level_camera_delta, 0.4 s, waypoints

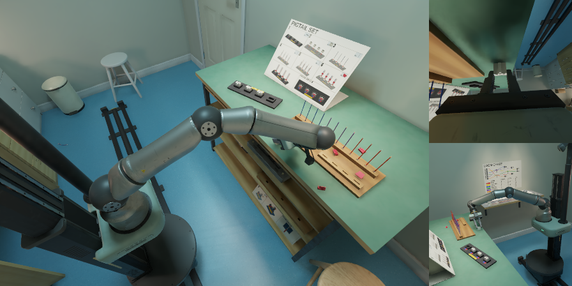R 220 662 554, -35 70 62, -87 0 -49, 26. Base. Camera 697, -6 77 64, 100 8 0

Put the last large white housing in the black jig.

R507478546512520501474
